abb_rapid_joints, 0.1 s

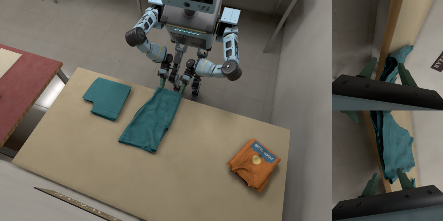R joints 137 4 -145 131 -164 86 63, 476 -80 18, 87 11 -49, 49 -2 87, 51. L joints 119 20 -126 130 8 -91 36, 477 65 18, 86 -12 -49, 50 0 87, 60. Torso joints 363. Base. Camera 1222 248 1239, -42 -17 -89, -33 94 -3
T_ROB_R: MoveAbsJ [137.0,3.9,-145.3,131.0,-163.8,86.2,62.9], vmax, fine, tool0;
T_ROB_R: g_MoveTo 51.1;
T_ROB_L: MoveAbsJ [119.3,20.1,-126.1,129.7,8.2,-91.0,35.8], vmax, fine, tool0;
T_ROB_L: g_MoveTo 60.2;
Set_torso [362.8];
Set_base [0.0,0.0,0.0];

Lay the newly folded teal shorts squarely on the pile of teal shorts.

T_ROB_R: MoveAbsJ [138.3,3.7,-145.5,130.8,-163.1,85.1,63.2], vmax, fine, tool0;
T_ROB_L: MoveAbsJ [120.0,20.4,-125.6,129.3,8.8,-90.2,35.3], vmax, fine, tool0;
T_ROB_L: g_MoveTo 63.2;
Set_torso [358.0];
